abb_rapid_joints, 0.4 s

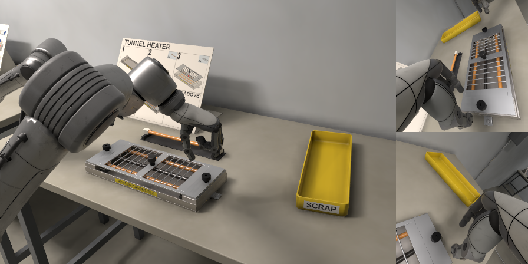R joints -33 146 35 111 94 -73 110, 599 -426 131, -1 0 -100, 47 -88 0, 23, tips 14 21 134, 17 74 134, 7 47 79, -11 43 71. L joints 85 36 -47 99 83 -79 18, 647 -46 128, 0 0 -100, -48 88 0, 28, tips 14 -20 134, 17 -82 136, 7 -47 80, -11 -44 71. Torso joints 523. Base. Camera -92 -833 605, 76 46 -46, 49 -87 -6
T_ROB_R: MoveAbsJ [-33.5,145.6,34.6,110.5,94.3,-73.3,109.9], vmax, fine, tool0;
T_ROB_R: g_MoveTo 23.2;
T_ROB_R: Set_thumb [13.7,21.0,133.7];
T_ROB_R: Set_index [16.9,73.8,134.4];
T_ROB_R: Set_middle [6.7,46.8,79.2];
T_ROB_R: Set_ring [-10.8,43.3,70.9];
T_ROB_L: MoveAbsJ [84.9,35.5,-47.2,98.7,82.6,-79.4,17.7], vmax, fine, tool0;
T_ROB_L: g_MoveTo 28.4;
T_ROB_L: Set_thumb [13.5,-19.8,134.0];
T_ROB_L: Set_index [16.5,-82.0,135.5];
T_ROB_L: Set_middle [6.6,-46.8,80.5];
T_ROB_L: Set_ring [-11.0,-43.5,71.5];
Set_torso [523.5];
Set_base [0.0,0.0,0.0];

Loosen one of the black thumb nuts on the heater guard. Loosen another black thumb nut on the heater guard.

T_ROB_R: MoveAbsJ [-59.5,146.2,61.9,102.0,90.0,-93.0,127.9], vmax, fine, tool0;
T_ROB_R: g_MoveTo 25.8;
T_ROB_R: Set_thumb [13.8,21.5,134.6];
T_ROB_R: Set_index [16.4,79.7,135.7];
T_ROB_R: Set_middle [6.7,46.8,80.4];
T_ROB_R: Set_ring [-10.9,43.2,71.5];
T_ROB_L: MoveAbsJ [81.4,32.6,-45.9,94.2,91.0,-78.2,-4.7], vmax, fine, tool0;
T_ROB_L: g_MoveTo 18.2;
T_ROB_L: Set_thumb [14.0,-24.8,133.5];
T_ROB_L: Set_index [17.0,-75.8,134.5];
T_ROB_L: Set_middle [6.4,-46.6,80.6];
T_ROB_L: Set_ring [-11.0,-43.5,71.0];
